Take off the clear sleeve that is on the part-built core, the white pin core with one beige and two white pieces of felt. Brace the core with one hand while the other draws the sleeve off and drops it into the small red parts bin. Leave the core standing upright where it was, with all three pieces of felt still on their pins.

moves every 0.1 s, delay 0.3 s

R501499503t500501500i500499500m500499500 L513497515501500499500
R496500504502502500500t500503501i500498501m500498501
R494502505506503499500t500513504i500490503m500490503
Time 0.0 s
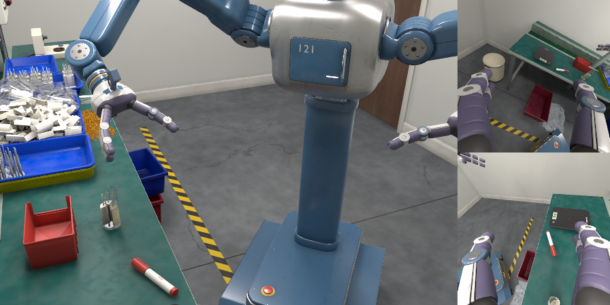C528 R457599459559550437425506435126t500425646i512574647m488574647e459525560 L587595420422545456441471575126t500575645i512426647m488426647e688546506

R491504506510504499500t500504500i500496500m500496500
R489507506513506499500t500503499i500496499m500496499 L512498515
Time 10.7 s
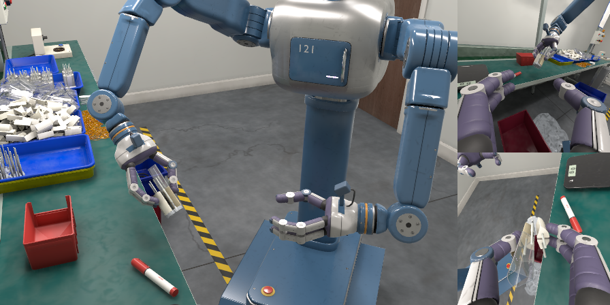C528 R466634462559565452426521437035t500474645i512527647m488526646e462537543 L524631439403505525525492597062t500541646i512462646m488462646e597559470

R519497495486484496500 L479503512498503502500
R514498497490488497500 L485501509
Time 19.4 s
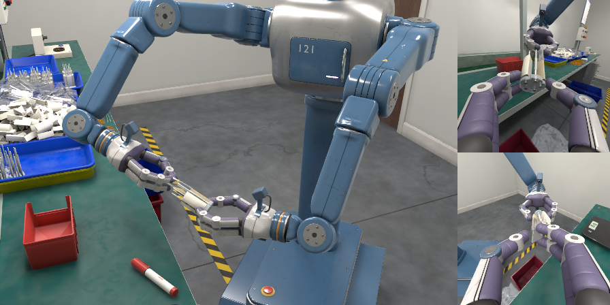C528 R467627467585537463462494408008t500486645i512511647m488511647e458552539 L490638452408500539539500592035t500526645i512473647m488475647e577578479

R478487512
R469486512501505501500
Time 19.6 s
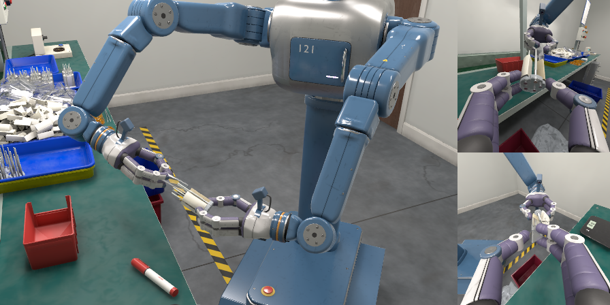C528 R464626468585537463462494408008t500486645i512511647m488511647e457552541 L490638452408500539539500592035t500526645i512473647m488475647e577578479

R461488509503511502500
R457491505505516503500
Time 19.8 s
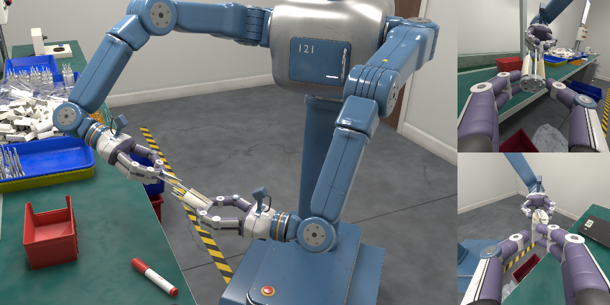C528 R460624469585537463462494408008t500486645i512511647m488511647e456552542 L490638452408500539539500592035t500526645i512473647m488475647e577578479

R459494502506518503500
R462496499506519503500
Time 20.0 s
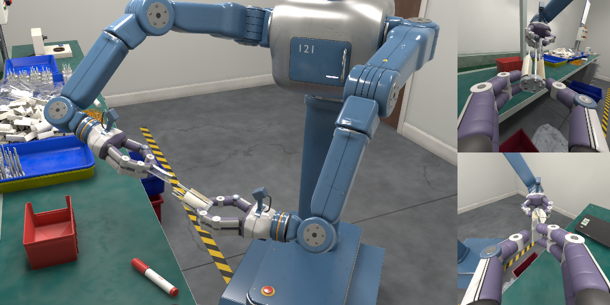C528 R454622471584537461461494408008t500486645i512511647m488511647e454552545 L490638452408500539539500592035t500526645i512473647m488475647e577578479

R464496498505519503500
R465498498505519504500
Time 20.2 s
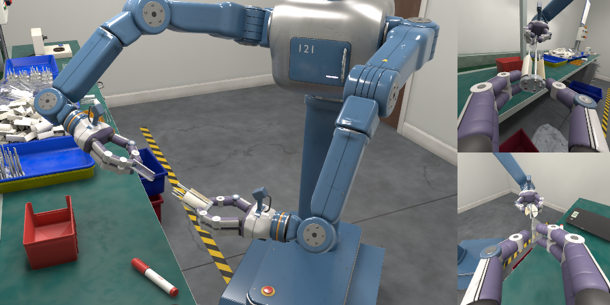C528 R445620472579540454452496413008t500486645i512511647m488511647e451553548 L490638452408500539539500592035t500526645i512473647m488475647e577578479

R465500499505519504500
R465505499506519504500
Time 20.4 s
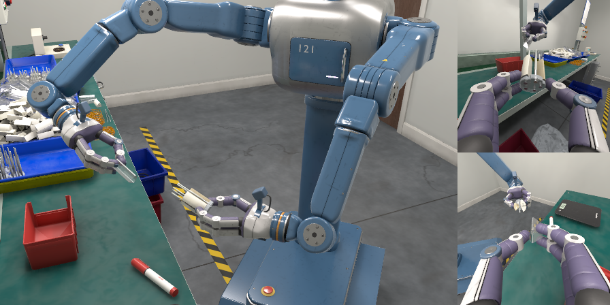C528 R436620470572544446441499420008t500486645i512511647m488511647e450553551 L490638452408500539539500592035t500526645i512473647m488475647e577578479

R464510498506520503500
R466517497506520503500
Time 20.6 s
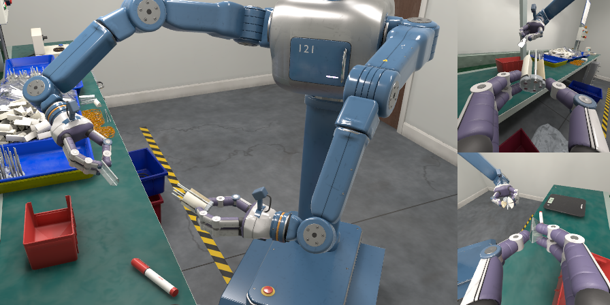C528 R428620469564547439431500428008t500486645i512511647m488511647e449552553 L490638452408500539539500592035t500526645i512473647m488475647e577578479

R467523498505519504500 L501498504
R471529499505517504500
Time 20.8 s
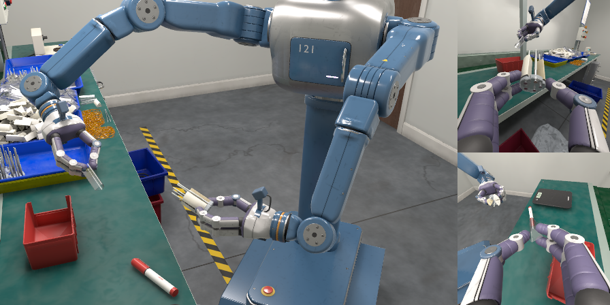C528 R421621468554551433422501437007t500486645i512511647m488510647e448553555 L490638452408500539539500592035t500526645i512473647m488475647e577578479

R475533500505515503500
R484528501503511502500
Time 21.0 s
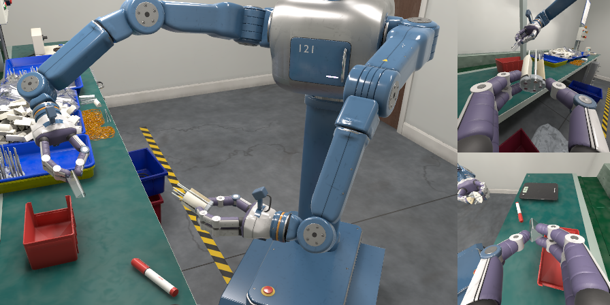C528 R413624466544555429414502448007t500486645i512511647m488510647e447555554 L490638452408500539539500592035t500526645i512473647m488475647e577578479

R492521503502508502500
R499511504
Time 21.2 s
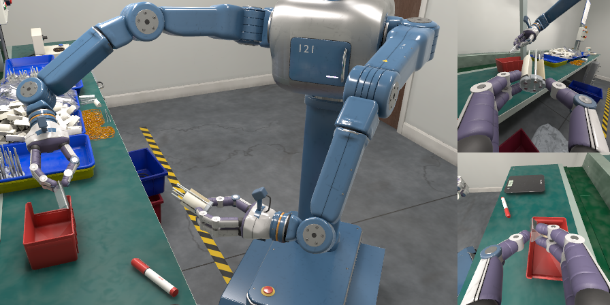C528 R405630465534558426409502459007t500486645i512511647m488510647e447560553 L489638452408500539539500592035t500526645i512473647m488475647e577578479

hold
R505497506500501501500
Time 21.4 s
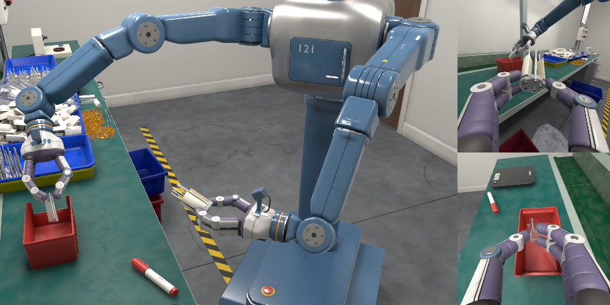C528 R400637464528561426406502466007t500486645i512511647m488510647e448566551 L489638452408500539539500592035t500526645i512473647m488475647e577578479

hold
R505497506
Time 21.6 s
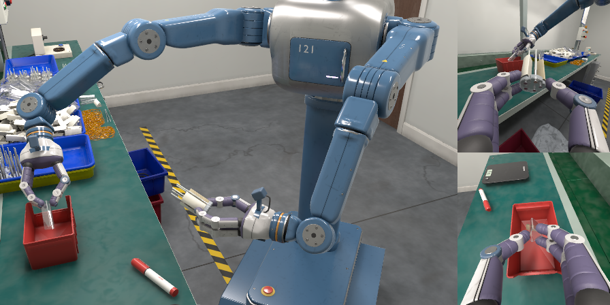C528 R399640464525561425405501469007t500486645i512511647m488510646e448569550 L489638452408500539539500592035t500526645i512473647m488475647e577578479

Rt500503499m500499499
Rt500501500i500498500m500499500
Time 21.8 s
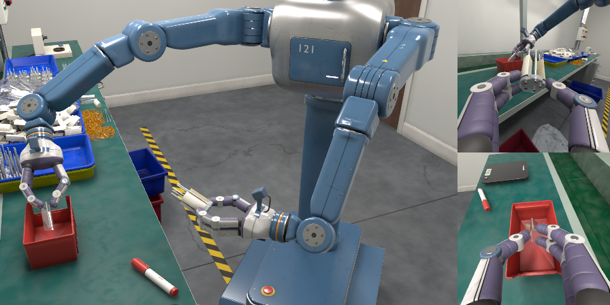C528 R399641464525561425405501469007t500486645i512511647m488510646e448569550 L489638452408500539539500592035t500526645i512473647m488475647e577578479

Rt500499500i500501500m500501500
Rt500497500i500503500m500503500
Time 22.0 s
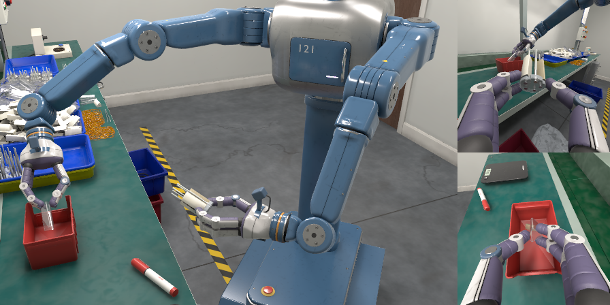C528 R399641464524562425405501470007t500486645i512511647m488510646e448569550 L489638452408500539539500592035t500526645i512473647m488475647e577578479

Rt500495500i500505500m500505500
Rt500489500i500512500m500514500
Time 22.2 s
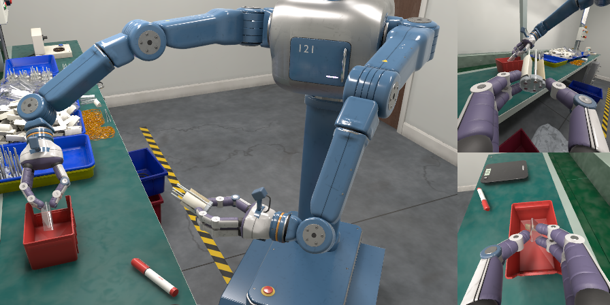C528 R399641464524562425405501470007t500486645i512512647m488510646e448569550 L489638452408500539539500592035t500526645i512473647m488475647e577578479

Rt500492500i500510500m500512500
Rt500495500i500506500m500508500
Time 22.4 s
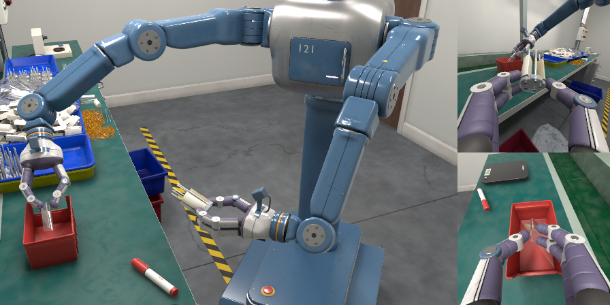C528 R399641464524562425405501470010t500485646i512513647m488511646e448569550 L489638452408500539539500592035t500526645i512473647m488475647e577578479

hold
hold
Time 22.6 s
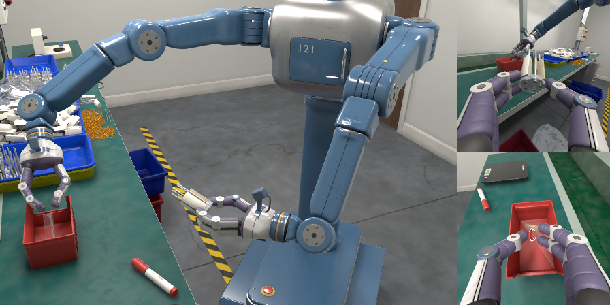C528 R399641464524562425405501470018t500481646i512517647m488515646e448569550 L489638452408500539539500592035t500526645i512473647m488475647e577578479

hold
hold
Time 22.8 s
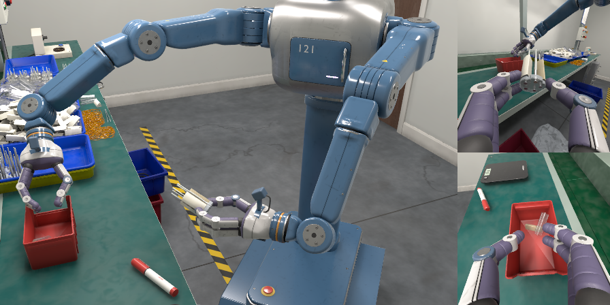C528 R399641464524562425405501470030t500476646i512523647m488523646e448569550 L489638452408500539539500592035t500526645i512473647m488475647e577578479

hold
hold
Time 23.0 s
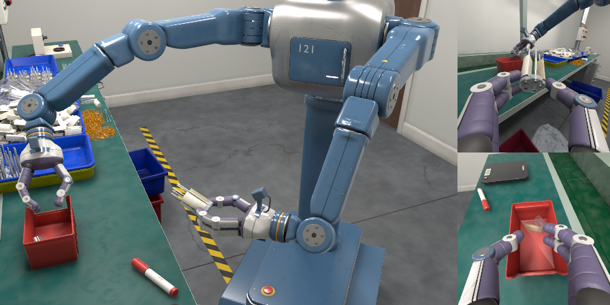C528 R399641464524562425405501470030t500476646i512523647m488523646e448569550 L489638452408500539539500592035t500526645i512473647m488475647e577578479

R506496507
hold
hold
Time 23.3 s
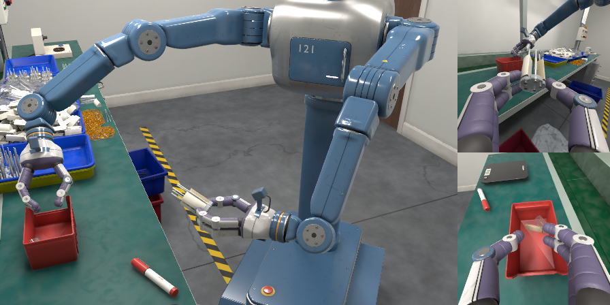C528 R399641464524562425405501470030t500476646i512523647m488523646e448569550 L489638452408500539539500592035t500526645i512473647m488475647e577578479

hold
R508490506500499500500t500498500i500503500m500502500
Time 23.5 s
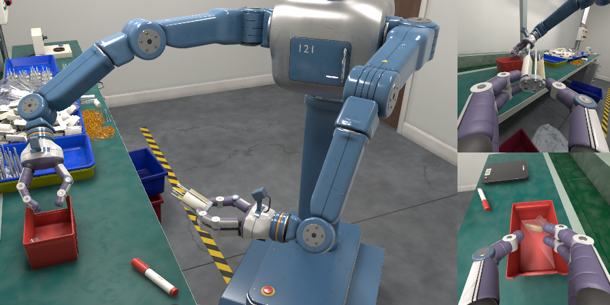C528 R399641464524562425405501470030t500476646i512523647m488523646e448568550 L489638452408500539539500592035t500526645i512473647m488475647e577578479

R514480506499496500500t500495500i500505500m500505500
R521469507498492499500
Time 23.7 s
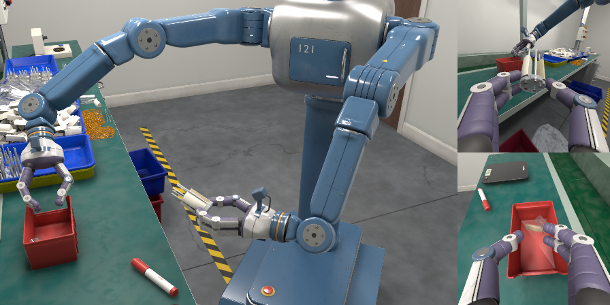C528 R399640464524562425405501470030t500476646i512523647m488523646e448567550 L489638452408500539539500592035t500526645i512473647m488475647e577578479

R527464508498489498500t500495500i500505500m500505500
R534464507497486498500m500504500
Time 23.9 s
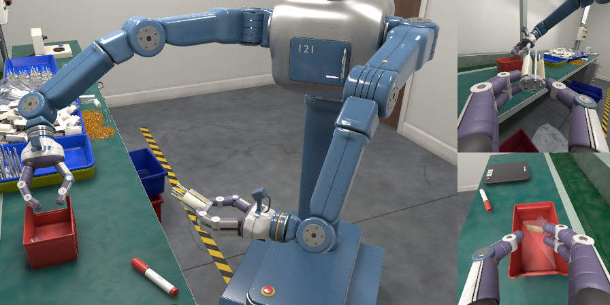C528 R400639464526561425405501468032t500475646i512524647m488524647e448566550 L489638452408500539539500592035t500526645i512473647m488475647e577578479

R539468507496483498500t500495500i500505500m500505500
R541476507496482497500 Lt500494499i500507498
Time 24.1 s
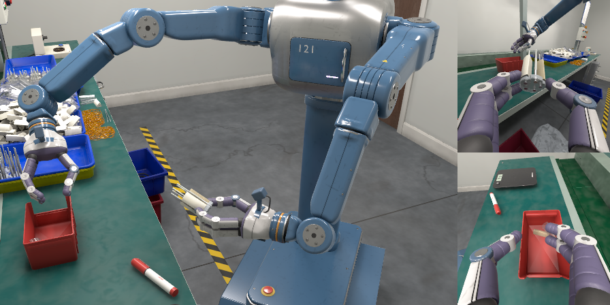C528 R405633464531560426408501462038t500471646i512527647m488527647e448561552 L489638452408500539539500592035t500526645i512473647m488475647e577578479

R542482506497481497500t500495500i500505500m500505500
R542490506497481497500
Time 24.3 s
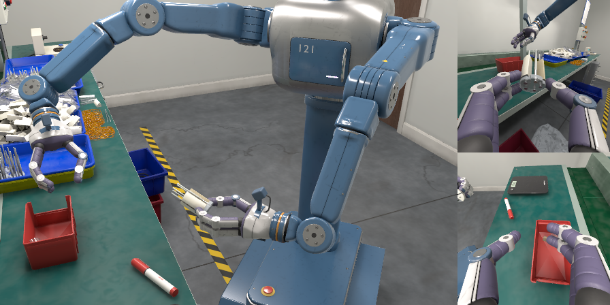C528 R412626465540557428412501452043t500469646i512529647m488529647e448555554 L489638452408500539539500592035t500526645i512473647m488475647e577578479

R542494506496481497500t500497500i500504500m500504500
R543499505496482496500
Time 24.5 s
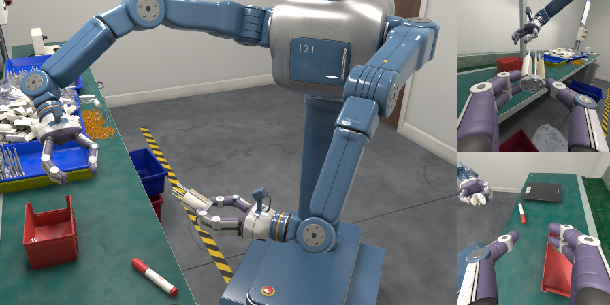C528 R420621466550554433419501441048t500467646i512532647m488532647e448551554 L489638452408500539539500592035t500526645i512474647m488475647e577578479

R543501504496482496500
R547504502496482497500
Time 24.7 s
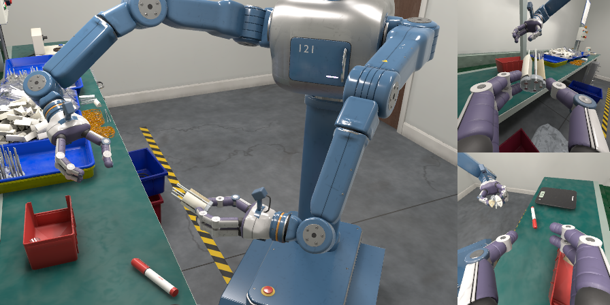C528 R429620466560552439428501430052t500465646i512534647m488534647e449550553 L489638452408500539539500592035t500526646i512474646m488475646e577578479

R551506500497483497500
R549509497497486498500
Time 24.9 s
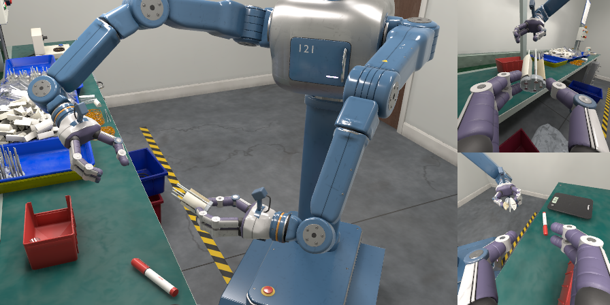C528 R438620467569549446438501422055t500464646i512536647m488536647e451550550 L489638452408500539539500592035t500526646i512474646m488475646e577578479

R544510495498490498500
R532509495499495499500
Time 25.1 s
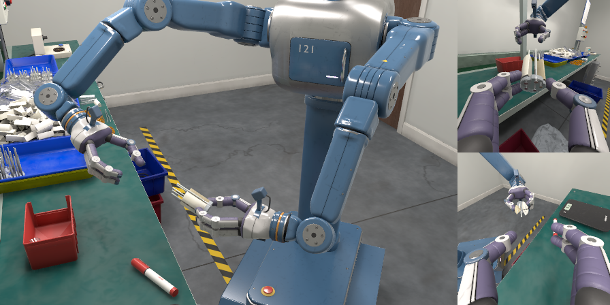C528 R448621467576546454449500414055t500463646i512536647m488536647e453550547 L489638452408500539539500592035t500526646i512474646m488475646e577578479

R521507496 L502497505
R510503499
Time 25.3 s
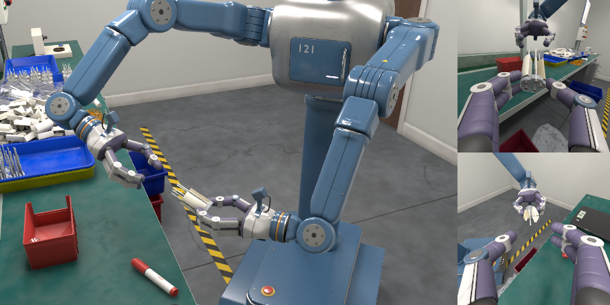C528 R458623465581544461458499409055t500463646i512536647m488536647e456550542 L489638452408500539539500592035t500526646i512474646m488475646e577578479

R504501501500500500500
R501499503
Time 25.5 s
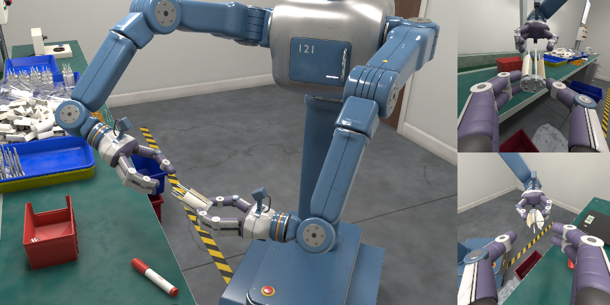C528 R464625464583543464461499408055t500463646i512536647m488536647e459550539 L489638452408500539539500592035t500526646i512474646m488475646e577578479

hold
hold
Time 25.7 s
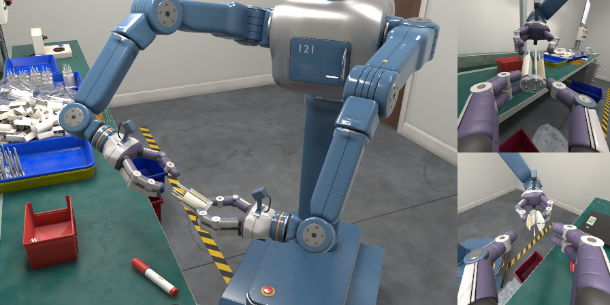C528 R466626463583543464461499408055t500463646i512536647m488536647e460550538 L489638452408500539539500592035t500526646i512474646m488475646e577578479

hold
hold
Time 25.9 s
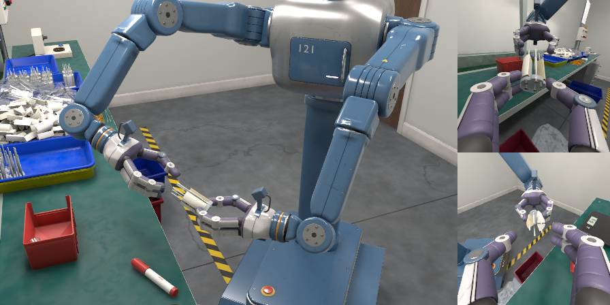C528 R466626463583543464461499408055t500463646i512536647m488536647e460550538 L489638452408500539539500592035t500526646i512474646m488475646e577578479

R499498502
hold
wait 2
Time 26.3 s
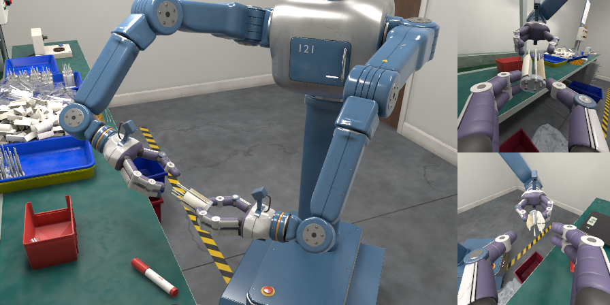C528 R466626463583543464461499408055t500463646i512536647m488536647e460550538 L489638452408500539539500592035t500526646i512474646m488475646e577578479

R506502499
R512505496500500501500t500501500i500499500m500499500
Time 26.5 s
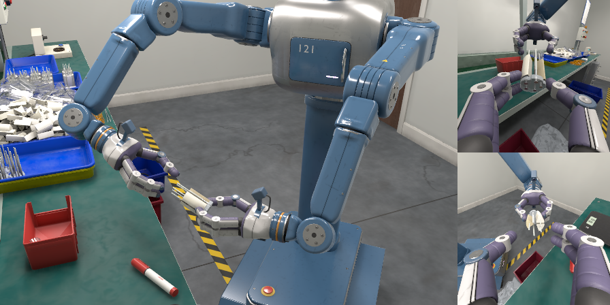C528 R465626463583543464461499408055t500463646i512536647m488536647e460551538 L489638452408500539539500592035t500526646i512474646m488475646e577578479

R517507493t500505499i500496499m500497500
R520508492t500502500i500497500
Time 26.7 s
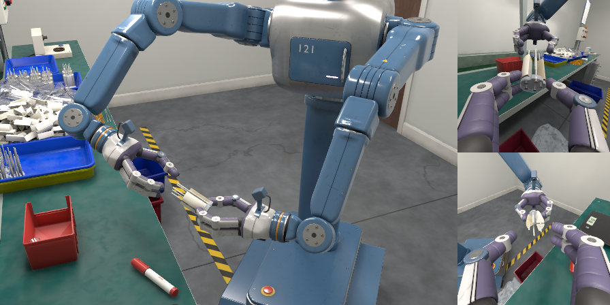C528 R466626463583543464461499408055t500463646i512536647m488536647e460551538 L489638452408500539539500592035t500526646i512474646m488475646e577578479

R520508493499500500500t500503500i500497500m500497500
R518508495i500498500m500497500
